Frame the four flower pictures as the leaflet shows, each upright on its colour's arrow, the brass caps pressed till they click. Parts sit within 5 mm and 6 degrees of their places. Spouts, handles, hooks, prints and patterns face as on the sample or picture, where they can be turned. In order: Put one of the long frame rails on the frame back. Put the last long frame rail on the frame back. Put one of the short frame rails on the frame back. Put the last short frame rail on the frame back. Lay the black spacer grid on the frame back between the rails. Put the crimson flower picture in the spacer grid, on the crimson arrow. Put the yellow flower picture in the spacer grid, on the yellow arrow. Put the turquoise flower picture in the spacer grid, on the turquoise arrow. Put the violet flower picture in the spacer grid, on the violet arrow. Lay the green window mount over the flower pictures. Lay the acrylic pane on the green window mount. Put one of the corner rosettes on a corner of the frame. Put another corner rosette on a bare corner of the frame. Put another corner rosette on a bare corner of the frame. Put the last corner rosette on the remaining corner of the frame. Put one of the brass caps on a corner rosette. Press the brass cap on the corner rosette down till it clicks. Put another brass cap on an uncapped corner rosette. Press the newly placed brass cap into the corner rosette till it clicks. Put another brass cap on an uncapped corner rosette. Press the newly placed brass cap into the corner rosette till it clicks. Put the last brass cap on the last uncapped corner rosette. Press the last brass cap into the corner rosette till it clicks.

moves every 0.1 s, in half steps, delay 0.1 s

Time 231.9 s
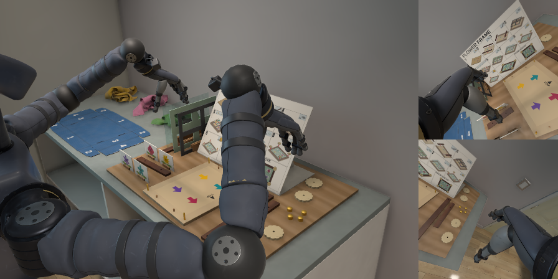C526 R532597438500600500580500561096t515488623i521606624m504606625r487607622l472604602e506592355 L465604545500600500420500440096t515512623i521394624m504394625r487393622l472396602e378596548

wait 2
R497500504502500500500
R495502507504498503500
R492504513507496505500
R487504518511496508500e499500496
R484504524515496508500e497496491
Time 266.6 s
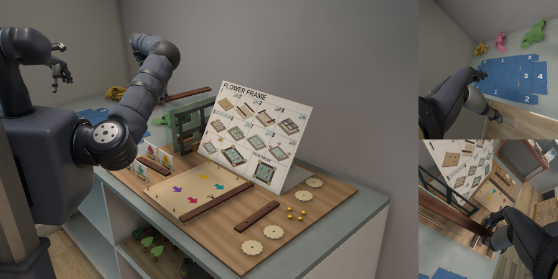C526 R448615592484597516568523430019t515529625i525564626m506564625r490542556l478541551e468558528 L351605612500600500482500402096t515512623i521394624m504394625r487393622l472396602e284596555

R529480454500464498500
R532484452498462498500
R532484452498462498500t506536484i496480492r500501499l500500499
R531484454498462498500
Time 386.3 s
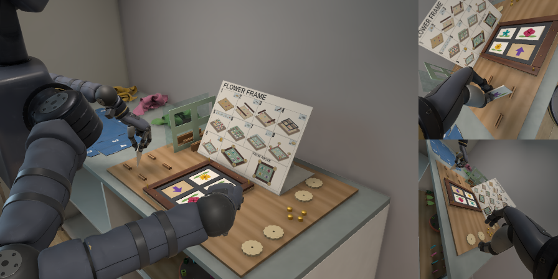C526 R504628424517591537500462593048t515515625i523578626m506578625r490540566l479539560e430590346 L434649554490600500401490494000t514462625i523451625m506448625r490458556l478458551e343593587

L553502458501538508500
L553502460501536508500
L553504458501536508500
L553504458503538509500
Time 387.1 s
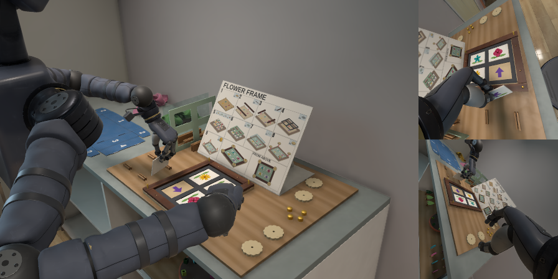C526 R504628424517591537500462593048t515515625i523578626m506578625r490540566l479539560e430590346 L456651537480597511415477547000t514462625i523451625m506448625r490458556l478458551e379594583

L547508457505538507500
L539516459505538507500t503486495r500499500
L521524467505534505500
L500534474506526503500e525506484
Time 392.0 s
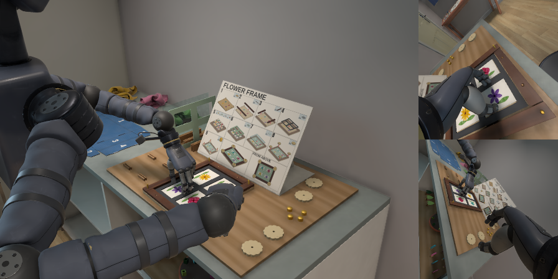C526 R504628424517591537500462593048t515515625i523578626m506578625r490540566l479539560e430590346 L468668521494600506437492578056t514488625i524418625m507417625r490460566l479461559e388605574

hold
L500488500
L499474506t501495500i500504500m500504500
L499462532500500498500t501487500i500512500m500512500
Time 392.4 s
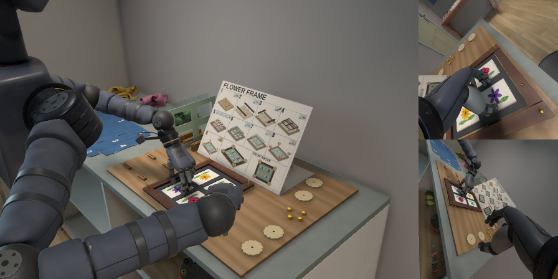C526 R504628424517591537500462593048t515515625i523578626m506578625r490540566l479539560e430590346 L468666521495600506438492578056t514488625i524418625m507418625r490460566l479461559e388604575

L498460562i500512500m500512500
L501458583503500496500t500489500i500512500m500512500
L508458592503500492500t500498499i500502500m499501500
L514456595504498490500t500493498i500504499m499503499r500499498l500500499
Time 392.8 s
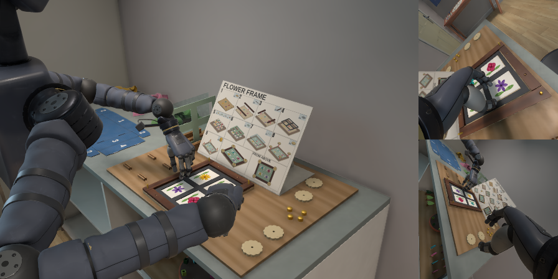C526 R504628424517591537500462593048t515515625i523578626m506578625r490540566l479539560e430591346 L469658535497600508437492578028t515475625i524432626m507432625r490460566l479461559e383599580

L514456595505500491500t500499500i500502500m500502500r500499500l501500500e481468521
L512456595505500493500t500497500i500503500m500503500r500500499
L512458593505500493500t500494499i500504499m500504499r500500498l500499498
L512458593505500493500t499500500i500501500m500501500r500500501l500500501
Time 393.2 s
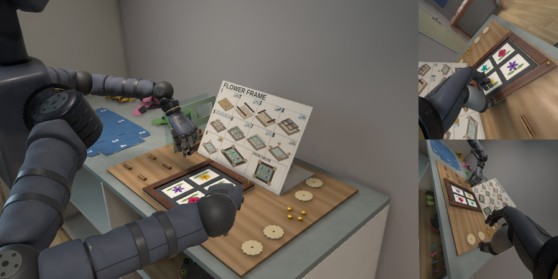C526 R504628424517591537500462593048t515515625i523578626m506578625r490540566l479539560e430591346 L472648555504599511436494577022t515471624i524435625m506434625r490460565l479461559e379593584

L514456593505500491500t500497500i500502500m500502500r499500500l500500501
L512458595504498490500t500502501i500500501m500501501r500500501
L512458595504498490500t500498500i500501500m500501500
L514456595505500493500t500501500i500499500r500500501
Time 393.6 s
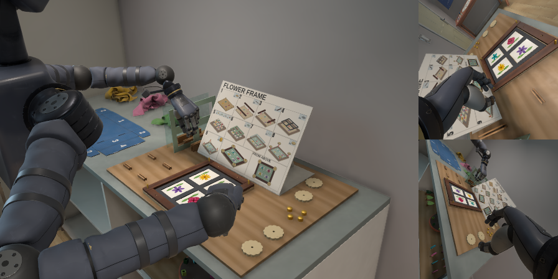C526 R504628424517591537500462593048t515515625i523578626m506578625r490540566l479539560e430591346 L475639575510599513436496576018t515469624i524437625m506436625r490460565l479461559e379589585

L514456593505500493500e518474501
L514458593505500491500e520468501
L512458593505500491500
L512458593505500491500
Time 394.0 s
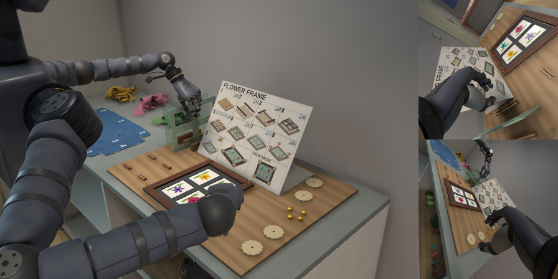C526 R504628424517591537500462593048t515515625i523578626m506578625r490540566l479539560e430591346 L478629598517597517436498577019t515470624i524436625m506436625r490460566l479461559e383583585

L512460591505498491500
L504474582508498489500
L492490566508498487500
L490498539505498491500
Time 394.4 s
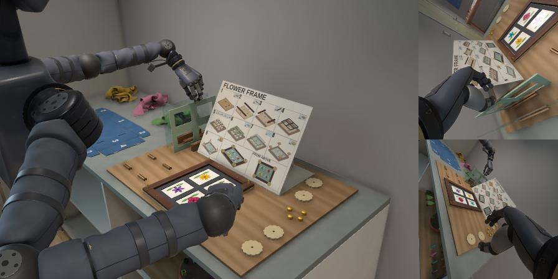C526 R504628424517591537500462593048t515515625i523578626m506578625r490540566l479539560e430591346 L480623615525594521435500576019t515470624i524436625m506436625r490460566l479461559e389579583

L496500516
hold
hold
hold
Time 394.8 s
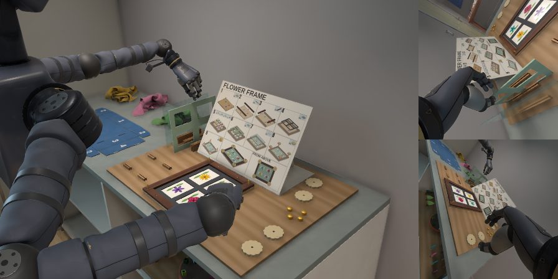C526 R504628424517591537500462593048t515515625i523578626m506578625r490540566l479539560e430591346 L479623617526594522435501576019t515470624i524436625m506436625r490460566l479461559e389579583

hold
L495512493497502495500
L494524485493504493500
L496530489493502495500
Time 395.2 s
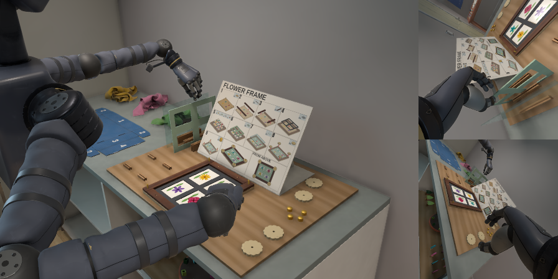C526 R504628424517591537500462593048t515515625i523578626m506578625r490540566l479539560e430591346 L479625616528594521435503576019t515470624i524436625m506436625r490460566l479461559e387582584

L499526496
L500526498
L500524498
L500518500
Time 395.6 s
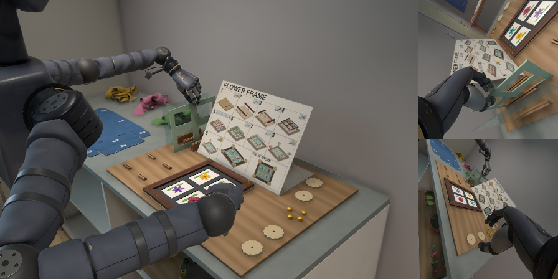C526 R504628424517591537500462593048t515515625i523578626m506578625r490540566l479539560e430591346 L479630615530594518436506576019t515470624i524436625m506436625r490460566l479461559e387585583

L498512500
hold
hold
hold
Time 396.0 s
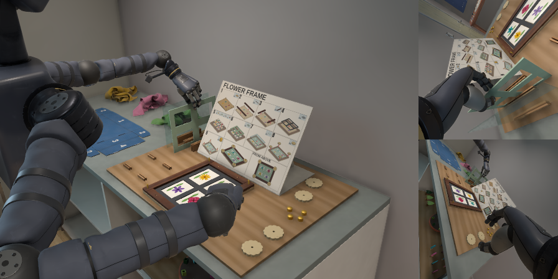C526 R504628424517591537500462593048t515515625i523578626m506578625r490540566l479539560e430591346 L478633615530594518436506576019t515470624i524436625m506436625r490460566l479461559e387586583

Lt500496500i500505500m500504500
hold
L500500502t500496500i500505500m500504500
Lt500497500i500505500m500504500
Lt500497500i500505500m500504500
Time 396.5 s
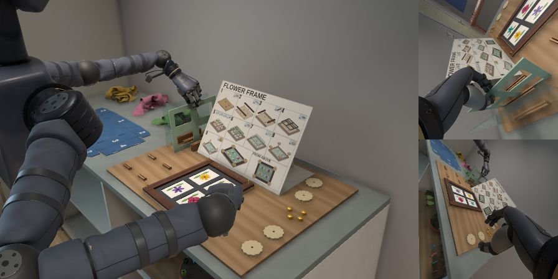C526 R504628424517591537500462593048t515515625i523578626m506578625r490540566l479539560e430591346 L478633615530594518436506576010t515466624i524441625m506441625r490460566l479461559e387585583

Lt500497500i500505500m500504500
Lt500497500i500506500m500504500
Lt500496500m500504500
Lt500498500i500502499m500504500
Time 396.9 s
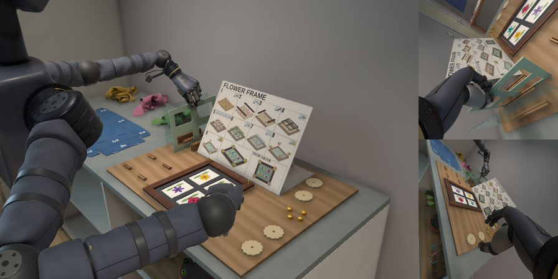C526 R504628424517591537500462593048t515515625i523578626m506578625r490540566l479539560e430591346 L478633615530594518436506576001t515463624i524447626m506446625r490460566l479461559e387585583

L500500500t500493498i499504498m500502499r500500499l500500499
Lt501485494i498508497m500505497r500500497l500500497
Lt502479491i497511496m499508495l501500497
Lr500500497
